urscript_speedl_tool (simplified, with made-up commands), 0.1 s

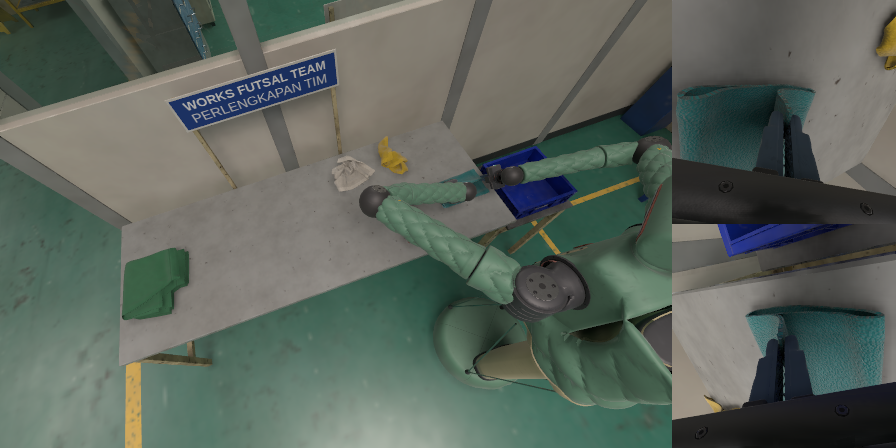R 648 1296 914, -19 80 56, 26 60 -76, 4. L 434 1296 842, -19 80 56, -26 -60 76, 4. Base. Camera 2160, -8 88 46, 100 9 0

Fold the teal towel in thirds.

right: speedl(in_tool([0.002, 0.110, 0.021, 0.21, -0.02, 0.02]), a=5)
right: rq_move(255)
left: speedl(in_tool([0.001, -0.117, 0.023, -0.21, 0.03, 0.02]), a=5)
left: rq_move(255)
set_base([0.000, 0.000, 0.00])
